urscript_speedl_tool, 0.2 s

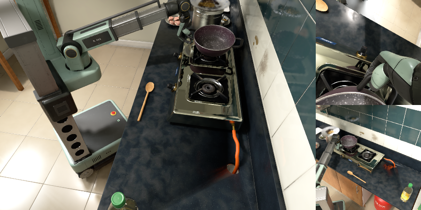R 203 706 1174, 67 71 -22, -63 70 35, 0, tips 14 37 121, 19 47 122, 6 45 62, -10 44 56. Camera 1698, 0 74 67, 100 0 0

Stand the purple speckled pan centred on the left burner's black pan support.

speedl(in_tool([-0.001, -0.008, -0.002, 0.12, 0.00, 0.04]), a=5)
rq_move(255)
set_thumb([0.000, 0.000, 0.000])
set_index([0.000, 0.000, 0.000])
set_middle([0.000, 0.000, 0.000])
set_ring([0.000, 0.000, 0.000])
